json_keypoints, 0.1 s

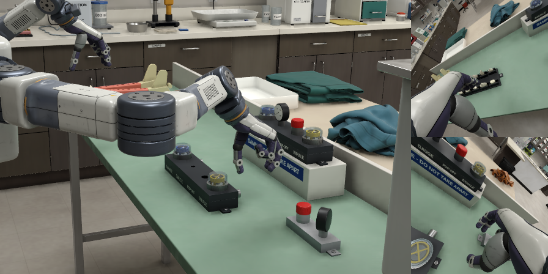R 544 -424 120, 0 0 -100, 94 -34 0, 56, tips 15 11 124, 24 82 125, 6 82 125, -10 40 65, -22 39 59. L 500 228 258, 0 0 -100, -100 0 0, 96, tips 15 12 123, 21 -106 124, 4 -106 125, -13 -107 122, -28 -104 102. Base. Camera -401 -1368 605, 61 73 -30, 77 -64 1
{"right": {"points": [543.9, -424.0, 239.8, 507.7, -411.6, 119.8, 579.3, -437.1, 119.7], "thumb": [15.0, 11.2, 123.9], "index": [24.0, 82.5, 125.0], "middle": [6.4, 81.8, 125.1], "ring": [-9.9, 39.8, 65.2], "little": [-21.6, 38.8, 59.3]}, "left": {"points": [500.0, 228.4, 378.5, 442.0, 228.3, 258.5, 558.0, 228.4, 258.5], "thumb": [15.1, 12.0, 123.1], "index": [21.1, -105.6, 124.2], "middle": [4.0, -106.2, 125.3], "ring": [-12.5, -106.9, 121.5], "little": [-28.1, -104.4, 102.2]}, "base": [0.0, 0.0, 0.000]}

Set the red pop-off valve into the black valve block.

{"right": {"points": [557.2, -478.2, 231.1, 520.4, -467.8, 111.2, 593.0, -489.2, 111.0], "thumb": [15.1, 11.1, 123.9], "index": [24.2, 83.1, 124.9], "middle": [6.4, 81.7, 125.1], "ring": [-10.0, 39.8, 65.4], "little": [-21.4, 38.8, 59.6]}, "left": {"points": [500.3, 228.8, 378.3, 442.2, 228.7, 258.3, 558.2, 228.8, 258.2]}, "base": [-0.1, -0.1, 0.000]}
